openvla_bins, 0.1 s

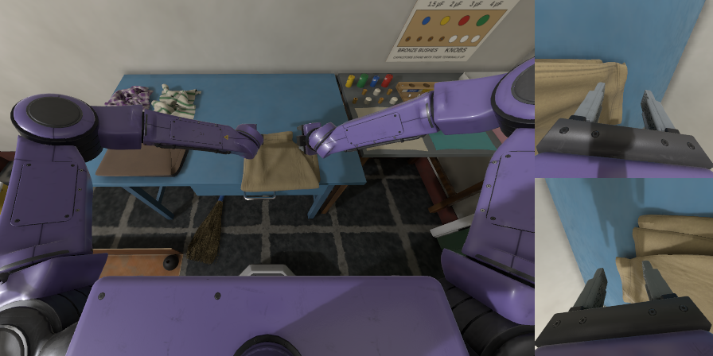R 128 -148 712, -14 -24 96, 15 95 26, 59. L -58 -147 712, 0 -26 97, 0 -97 -26, 60. Base. Head 0 60. Camera 1435, 0 -50 -87

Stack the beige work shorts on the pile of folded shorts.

128 128 128 129 128 128 160 128 128 128 128 128 128 164 112 128 128 128 128
